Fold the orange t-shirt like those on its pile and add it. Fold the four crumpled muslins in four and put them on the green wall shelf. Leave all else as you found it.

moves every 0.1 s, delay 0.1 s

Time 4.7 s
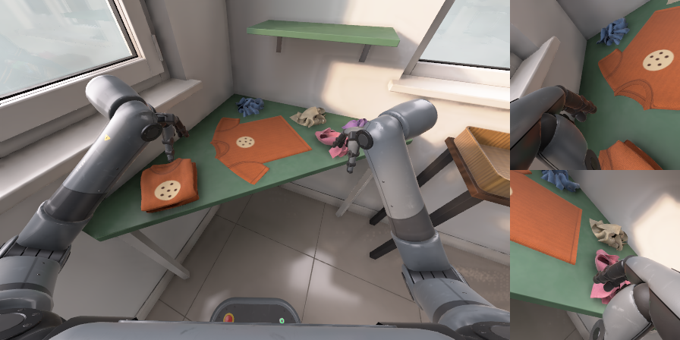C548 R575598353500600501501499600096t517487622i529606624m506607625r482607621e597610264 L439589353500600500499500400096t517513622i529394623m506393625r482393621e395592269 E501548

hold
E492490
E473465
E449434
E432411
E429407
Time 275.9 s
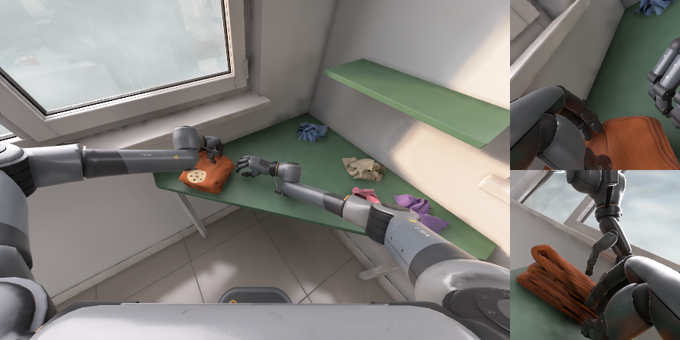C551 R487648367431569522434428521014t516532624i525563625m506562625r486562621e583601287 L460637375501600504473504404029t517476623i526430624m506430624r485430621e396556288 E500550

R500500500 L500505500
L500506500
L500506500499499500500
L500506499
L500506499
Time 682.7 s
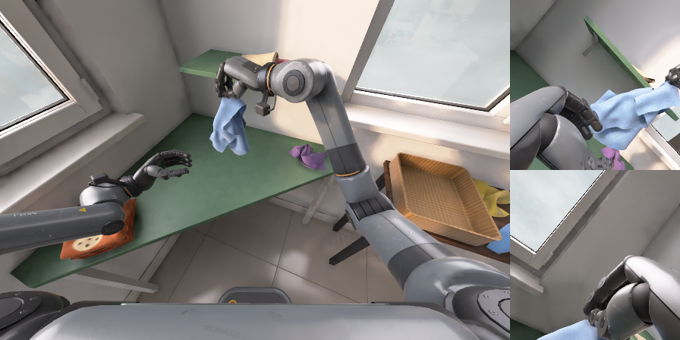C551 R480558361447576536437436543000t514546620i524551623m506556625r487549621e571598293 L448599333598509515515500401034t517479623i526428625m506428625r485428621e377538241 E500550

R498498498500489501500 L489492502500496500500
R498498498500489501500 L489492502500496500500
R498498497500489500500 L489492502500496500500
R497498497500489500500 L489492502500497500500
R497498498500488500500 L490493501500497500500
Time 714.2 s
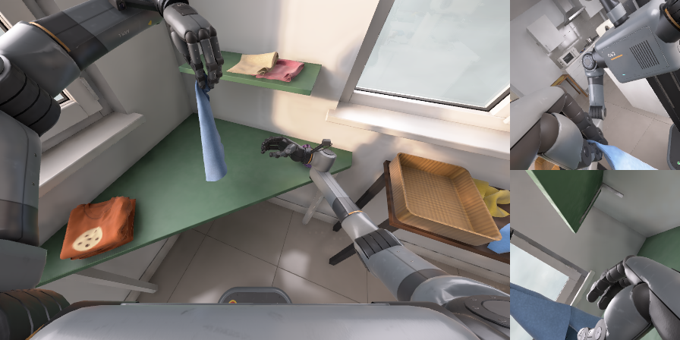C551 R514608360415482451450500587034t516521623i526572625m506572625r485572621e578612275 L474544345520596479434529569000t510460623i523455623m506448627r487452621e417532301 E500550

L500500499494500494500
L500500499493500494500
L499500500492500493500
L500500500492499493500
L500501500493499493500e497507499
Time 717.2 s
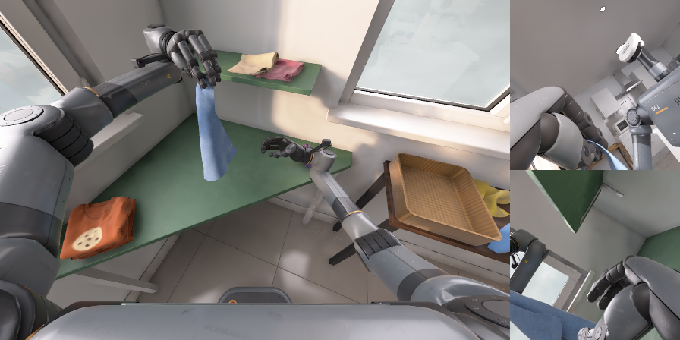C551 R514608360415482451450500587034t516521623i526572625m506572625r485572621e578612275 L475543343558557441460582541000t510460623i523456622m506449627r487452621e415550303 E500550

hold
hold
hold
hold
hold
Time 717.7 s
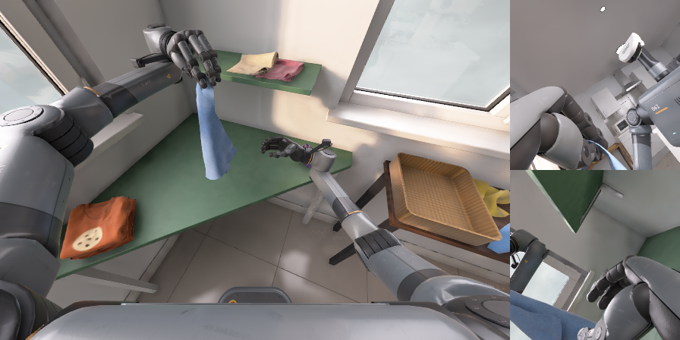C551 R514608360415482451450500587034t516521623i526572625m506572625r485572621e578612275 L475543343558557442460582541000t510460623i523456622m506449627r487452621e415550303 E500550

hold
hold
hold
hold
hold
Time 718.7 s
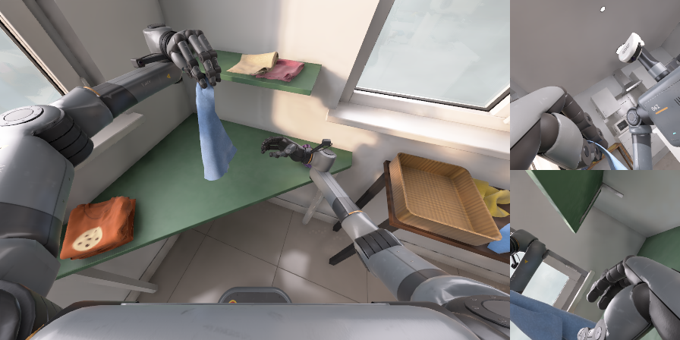C551 R514608360415482451450500587034t516521623i526572625m506572625r485572621e578612275 L475543343558557442460582541000t510460623i523456622m506449627r487452621e415550303 E500550

hold
hold
hold
hold
hold
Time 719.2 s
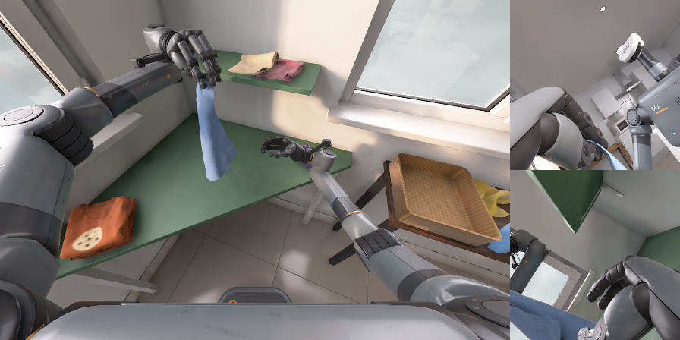C551 R514608360415482451450500587034t516521623i526572625m506572625r485572621e578612275 L475543343558557442460582541000t510460623i523456622m506449627r487452621e415550303 E500550

hold
hold
hold
hold
hold
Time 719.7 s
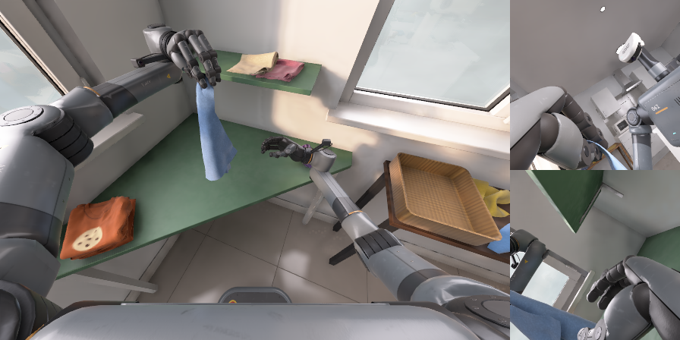C551 R514608360415482451450500587034t516521623i526572625m506572625r485572621e578612275 L475543343558557441460582541000t510460623i523456622m506449627r487452621e415550303 E500550

hold
hold
hold
hold
R497499499500499500500t500501500i500497500m500498500r500498500
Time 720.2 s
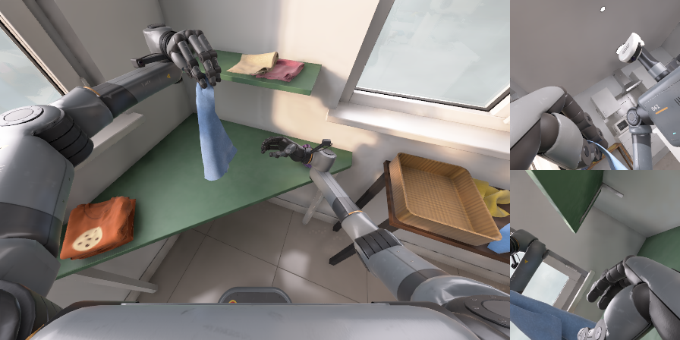C551 R514608360415482451450500587034t516521623i526572625m506572625r485572621e578612275 L475543343558557442460582541000t510460623i523456622m506449627r487452621e415550303 E500550

R493498499500497499500i500498500m500499500r500495500
R488496499500495499500t501508499i500494499m500497499
R485496498500494499500t500502500i500498500m500497500r500498500
R482495498501493499500t500504499i500496499m500498499r500499500
R480494497501492499500t501510498i499493498m500496499
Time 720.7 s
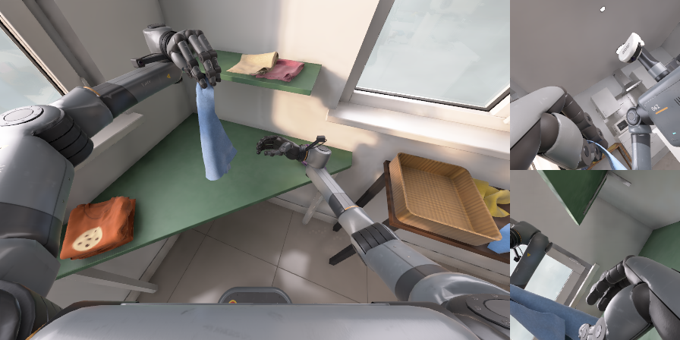C551 R508607359420484443442500581026t517525623i525567625m506569624r486568621e575610279 L475543343558557441460582541000t510460623i523456622m506449627r487452621e415550303 E500550

R479493498501491499500t500501500i500499500m500499500
R479494498500491499500t501505499i500498499m500498500
R481494498500493499500t499495502i500505501m500501501
R484495497501494499500
R488496498501495499500
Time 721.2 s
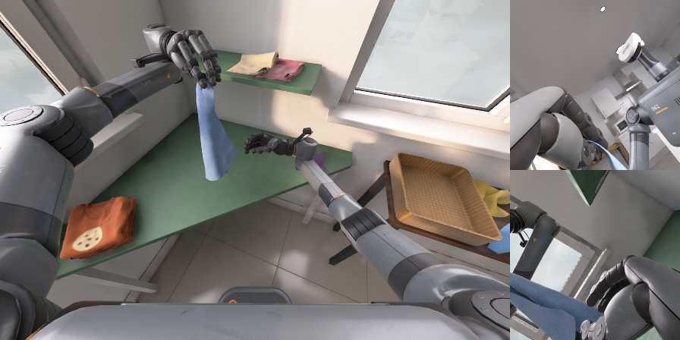C551 R498603357429485432431500572023t517527623i525566624m506568624r486568621e569606287 L475543343558557441460582541000t510460623i523456622m506449627r487452621e415550303 E500550

R491497499500496499500
hold
hold
hold
hold
hold
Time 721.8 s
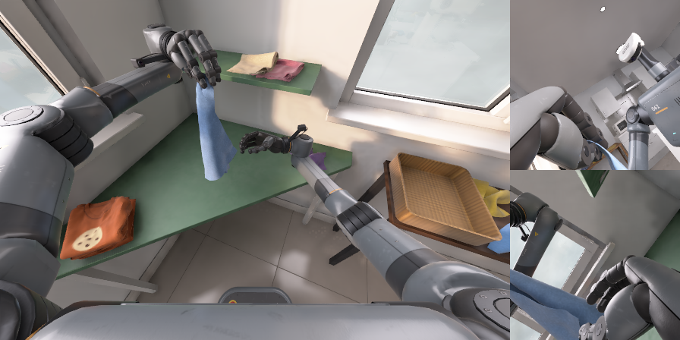C551 R496603357431486429428501570025t516526624i525567624m506568625r486568621e568604289 L475543343558557442460582541000t510460623i523456622m506449627r487452621e415550303 E500550

hold
hold
hold
hold
R498499498
R496499496
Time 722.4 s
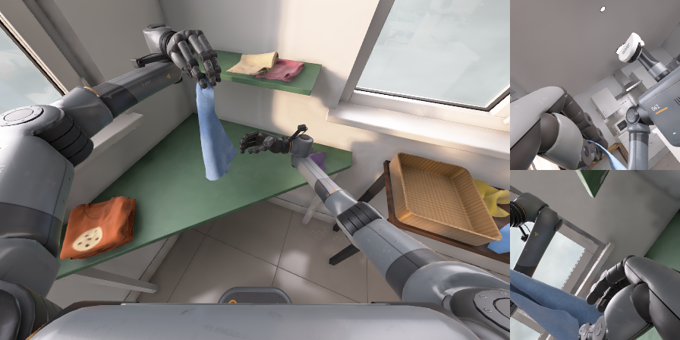C551 R495603356431486429428501570025t516526624i525567624m506568625r486568621e568604288 L475543343558557441460582541000t510460623i523456622m506449627r487452621e415550303 E500550

R494498495
R492497493
R490497491e507502496
R489497490e510500497
R489496490e510500497
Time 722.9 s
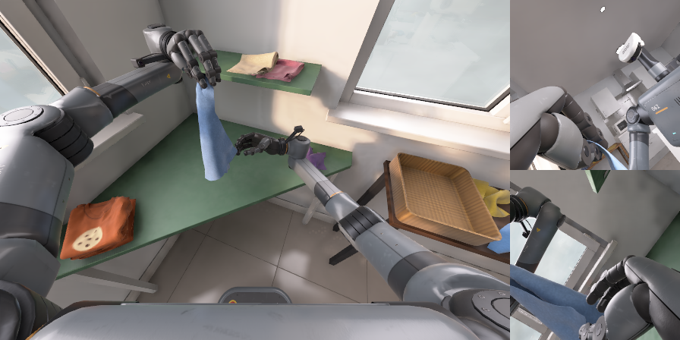C551 R491602352431486429428501570025t516526624i525567624m506568625r486568621e570606286 L475543343558557442460582541000t510460623i523456622m506449627r487452621e415550303 E500550

R489496490e508501497
R489497491e506501498
R491497492e505501498
R493498494e504501499
R495498496e502500499
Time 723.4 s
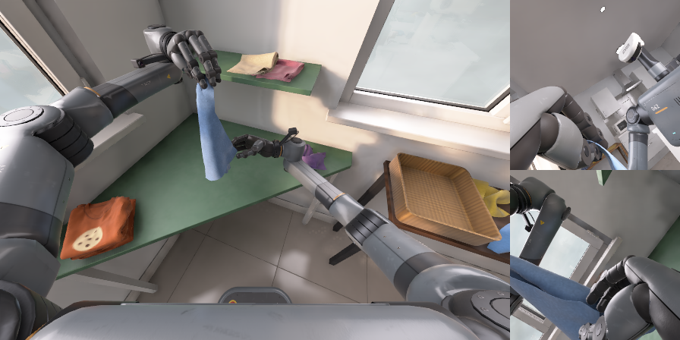C551 R486600348431486429428501570025t516526624i525567624m506568625r486568621e574606285 L475543343558557441460582541000t510460623i523456622m506449627r487452621e415550303 E500550

Re501500500
R500500499
hold
hold
hold
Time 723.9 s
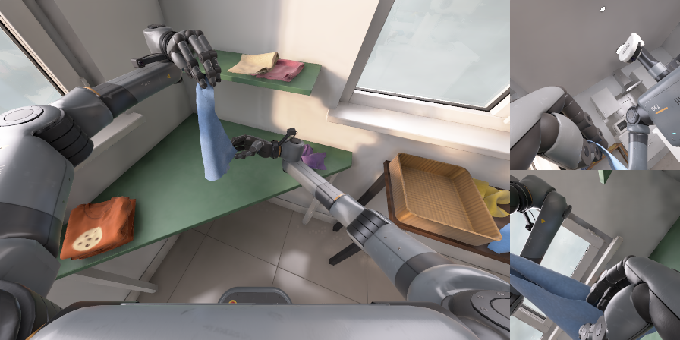C551 R485600348431486429428501570025t516526624i525567624m506568625r486568621e574606285 L475543343558557441460582541000t510460623i523456622m506449627r487452621e415550303 E500550

hold
hold
hold
hold
hold
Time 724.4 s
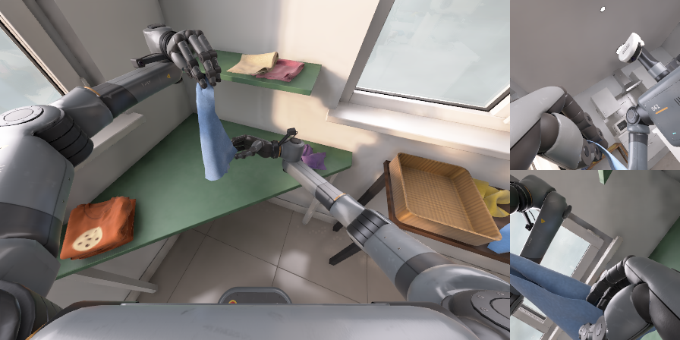C551 R485600348431486429428501570025t516526624i525567624m506568625r486568621e574606285 L475543343558557442460582541000t510460623i523456622m506449627r487452621e415550303 E500550

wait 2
Rt500505500i500498500m500497500r500497500
Rt500507500i500496500m500495500r500495500
Rt500507500i500496500m500495500r500495500
Rt500506500i500496500m500495500r500494500
Rt500506500i500495500m500495500r500494500
Rt500506500m500495500r501494500
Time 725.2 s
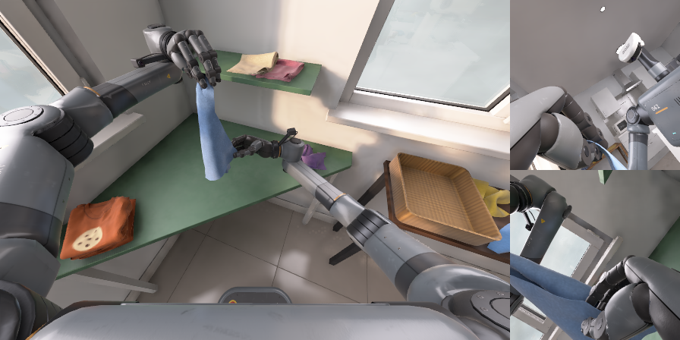C551 R485600348431486429428501570010t516535624i525562625m506561625r486560621e574606285 L475543343558557442460582541000t510460623i523456622m506449627r487452621e415550303 E500550

Rt500506500i500495500m500495500r501494500
Rt500506499i500495500m500495500r501494500
Rt500506500i500495500m500495500r501494500
R499500499t500506500i500495500m500494500r501494500
Ri499494500m500494500r500495499
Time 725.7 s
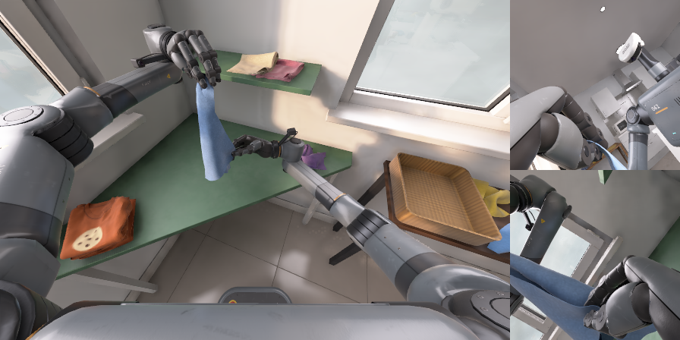C551 R485600347431486429428501570000t516541625i524556625m506554626r487551622e574606285 L475543343558557442460582541000t510460623i523456622m506449627r487452621e415550303 E500550

Ri499493499m500493499
Ri499493498m500496498
Rt502518495i499491497m500494497
Rt504529489i499486494m500491495
Rt505536484i498481491m500488494
hold
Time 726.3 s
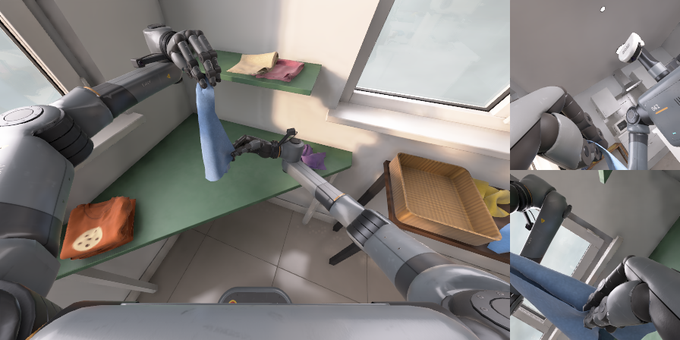C551 R485600347431486429428501570000t515542625i524553625m506552626r487548621e574606285 L475543343558557442460582541000t510460623i523456622m506449627r487452621e415550303 E500550

hold
hold
hold
hold
hold
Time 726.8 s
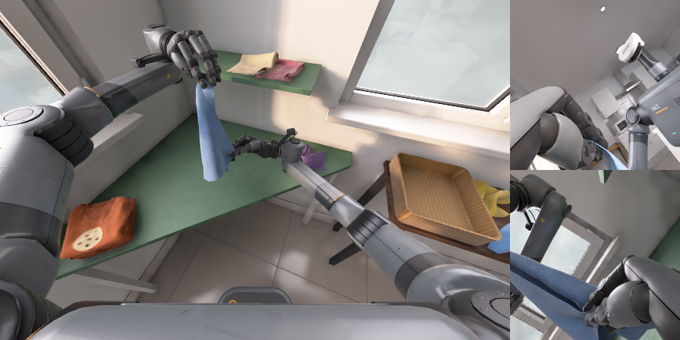C551 R485600347431486429428501570000t515544624i524553625m506553626r487548621e574606285 L475543343558557442460582541000t510460623i523456622m506449627r487452621e415550303 E500550

hold
hold
hold
hold
hold
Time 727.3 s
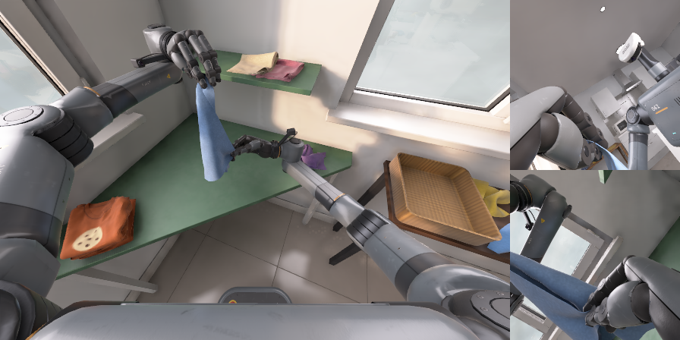C551 R485600347431486429428501570000t515544624i524553625m506553626r487548621e574606285 L475543343558557442460582541000t510460623i523456622m506449627r487452621e415550303 E500550

hold
hold
hold
hold
hold
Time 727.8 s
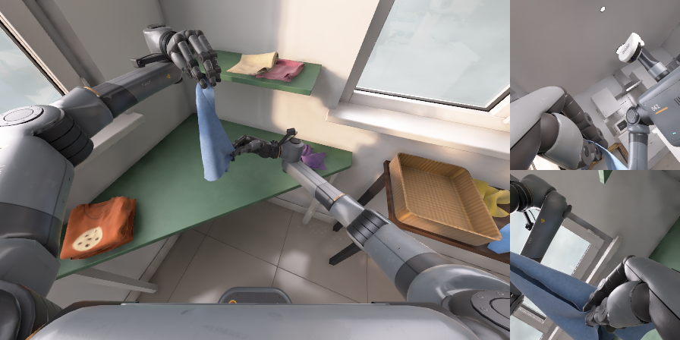C551 R485600347431486429428501570000t515544624i524553625m506553626r487548621e574606285 L475543343558557442460582541000t510460623i523456622m506449627r487452621e415550303 E500550

hold
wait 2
R501499501501501500500 L496501499502499499500
R503498501502501499500 L492503497504499498500
R504497502504502497500 L488505496507499497500
R505496503505504496500 L485507496509499496500
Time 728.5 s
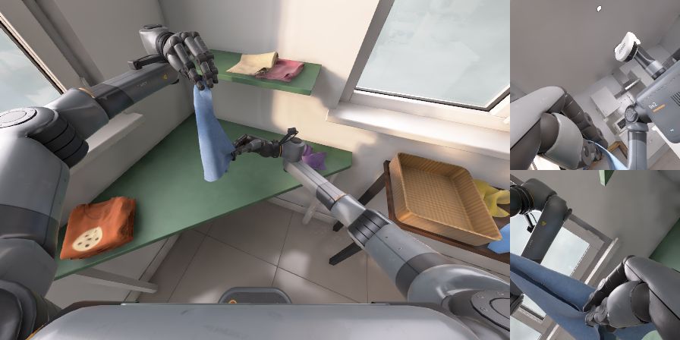C551 R486599348429490430430500571000t515544624i524553625m506553626r487548621e576606285 L472544342560559446461581545000t510460623i523456622m506449627r487452621e412550301 E500550

R506495503506504495500 L482509495511499495500
R507495504507505494500 L480510494513498495500e479498487
R506494504507505494500 L479510494514498495500
R507494504507505494500 L479511495513498495500
R506494504507505495500e516491501 L481512495513498494500
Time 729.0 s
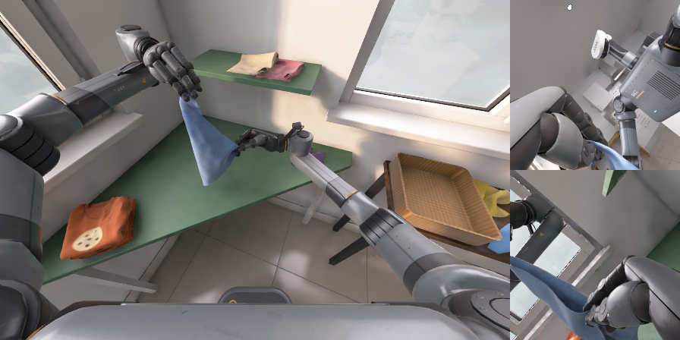C551 R489597351423506436436498577000t515544624i524553625m506553626r487548621e583603284 L462550340567564463466571562000t510459623i523456623m506448627r487452621e402550294 E500550

R506495504507505495500 L483512496513498495500
R505495504507505494500 L484512496513498495500
R504494504507505494500 L484512496513498495500
R504494503507505494500e514489501 L485513496512498495500
R503494503507505495500e515487502 L486513497512498495500
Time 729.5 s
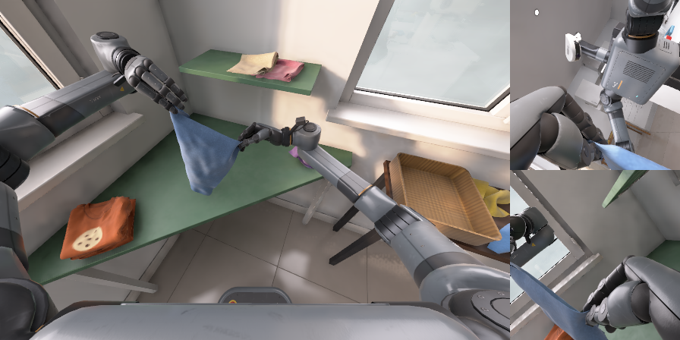C551 R492595353419522446443493582000t515544624i524553625m506553626r487548621e590598285 L453557338575564482469557576000t510459623i523456623m506448627r487452621e394551286 E500550

R502494504507505495500e514487502 L488513498512497495500
R502495504507505494500e513486503 L490514498512497495500
R501495503507504494500e513485503 L490514498512497495500
R500494503507505494500e513483503 L490514498512497495500
R500494503506505494500e513482503 L491514499512497495500
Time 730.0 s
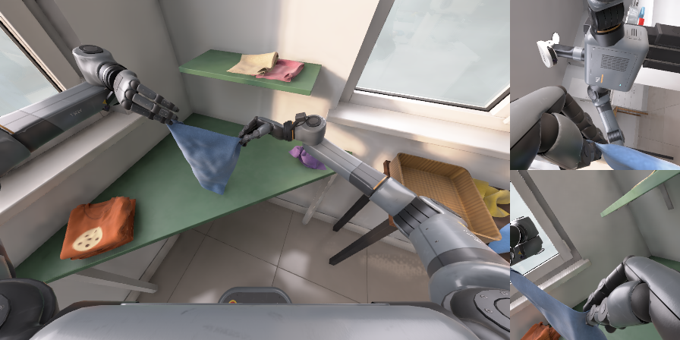C551 R492592356418538457450487586000t515544624i524553625m506553626r487548621e598590286 L448564338581559501469541586000t510458623i523456623m506448627r487452621e387553277 E500550

R500494503507505495500e513480504 L492514499513498495500
R500494503507505495500e512479504 L492516499513498496500
R500494503507505494500e512476504 L492516500513497495500
R500494503507505494500e511476504 L493516500512498495500
R500494503507505494500e510475504 L493516500513498495500
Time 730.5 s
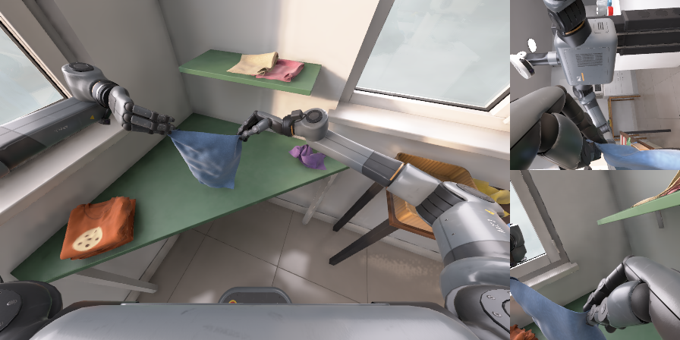C551 R492589358419551471456481588000t515545624i524553625m506553626r487548621e604579288 L444572338585549518468523592000t510458622i523456623m506447628r487452621e383554270 E500550

R500494502507505494500e509472504 L494517501513498495500
R500494502507505494500e508470504 L494517502513498495500
R500495503507505494500e506470504 L495517502514498495500
R500495503507505494500e504470504 L496517501514497495500
R499495502507504495500e503472503 L497516502512497496500
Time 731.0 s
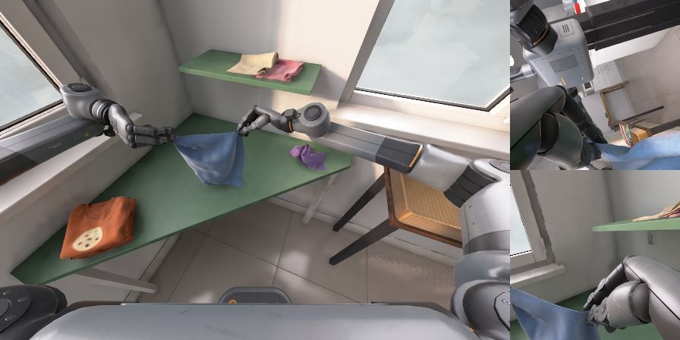C551 R492587360423562486462473589000t515545624i524553625m506553626r487548621e608564290 L441581339588534532465502594000t510458622i523456623m506447628r487452621e380557264 E500550

R500495501506504496500e501473504 L498514502510498496500
R500496502504503496500 L499511501508499497500
R501497502503502497500 L499507501506499498500
L500503501
hold
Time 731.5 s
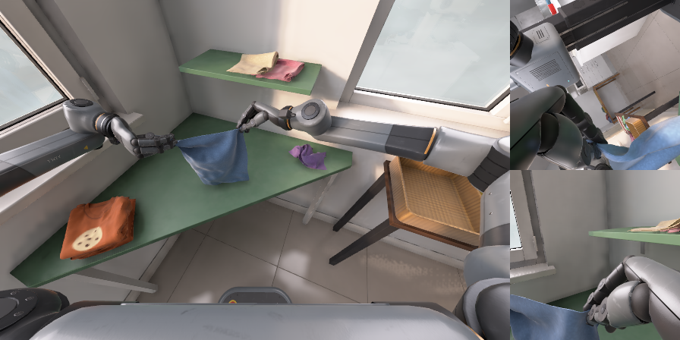C551 R492585361426567494465469588000t515545624i524553625m506553626r487548621e608554291 L440585341589525538463491592000t510458623i523456623m506447628r487452621e380558261 E500550

hold
hold
hold
hold
hold
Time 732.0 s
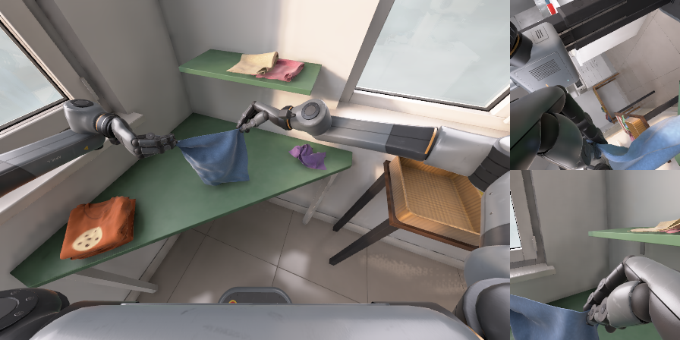C551 R492585361426567494464469588000t515545624i524553625m506553626r487548621e608554291 L440585341589526538463492592000t510458623i523456623m506447628r487452621e380558261 E500550

hold
hold
hold
hold
hold
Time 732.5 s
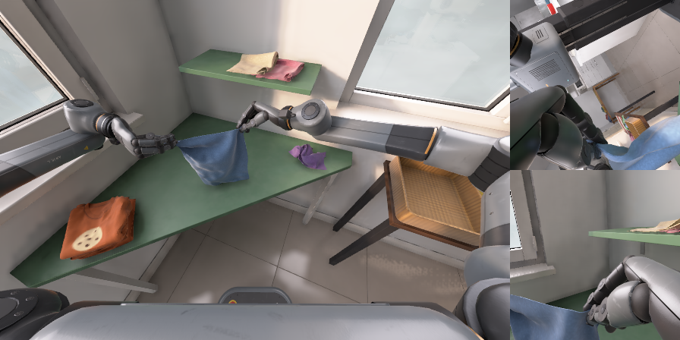C551 R492585361426567494464469588000t515545624i524553625m506553626r487548621e608554291 L440585341589526538463492592000t510458623i523456623m506447628r487452621e380558261 E500550

hold
hold
hold
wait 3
R500504500502501500500 L500504500501500500500
R501509500504501500500 L501509501
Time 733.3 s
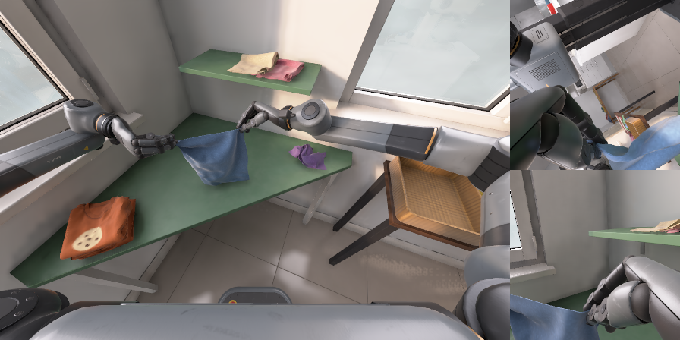C551 R492585362426567495465468588000t515545624i524553625m506553626r487548621e608554291 L440586341589525538463491592000t510458623i523456623m506447628r487452621e379558261 E500550

R502515500505501501500 L502515502502500501500
R503519501507501501500 L502519502503501501500
R504523500509501501500 L503523501504501502500
R505525499510501501500 L505525500505500502500
R506526497509502501500 L506526499507500503500
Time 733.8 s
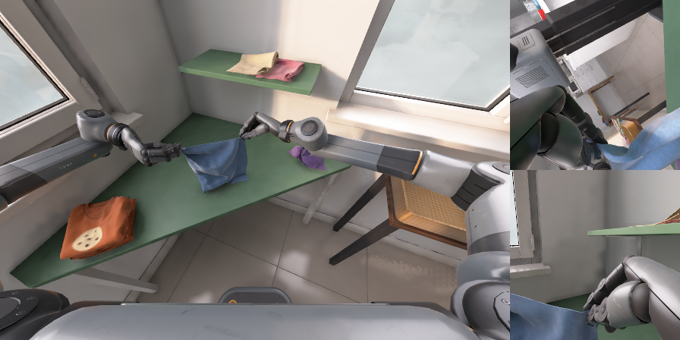C551 R494597362425566505467456583000t515545624i524553625m506553626r487548621e609571287 L442597341588525539464485592000t510458622i523456623m506447628r487452621e380563262 E500550

R507524496509502501500 L507525496508500503500
R508524493509502500500 L508524493509500504500
R510524490508502500500 L509524490511500504500
R510523487508502501500 L510523488511500504500e495494487
R510523486508502501500 L511523486511499505500t510473488e495494487
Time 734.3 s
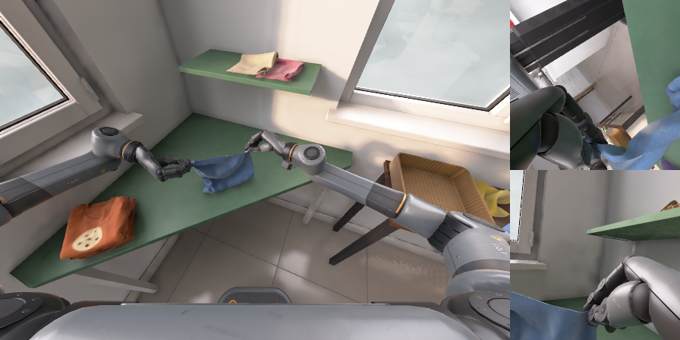C551 R499610358425564518470443576000t515545624i524553625m506553626r487548621e607595271 L447610338587524544465466588000t510458622i523456623m506446628r487452621e379564258 E500550

R510522486507501501500e486539460 L510522486511500505500
R511522487507501501500 L509522487509500504500
R510523488507502501500 L510523487508500503500
R510523488507502500500 L510522487508500503500
R511522487507502501500 L510522486508500503500
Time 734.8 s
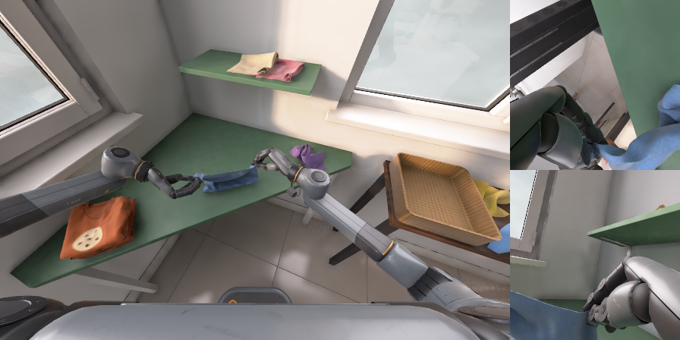C551 R504622351425560528472433569000t515545624i524553625m506553626r487548621e597614249 L453623331585522548468449580000t509458622i523456623m506446628r487452621e377564252 E500550

R511522486507502501500 L510522486508500503500
R510523486506501501500 L510522486507500503500
R510522486506501501500 L510522486506500503500
R511523487506502501500 L510523486506500503500
R510522486505502501500 L510522485506500502500
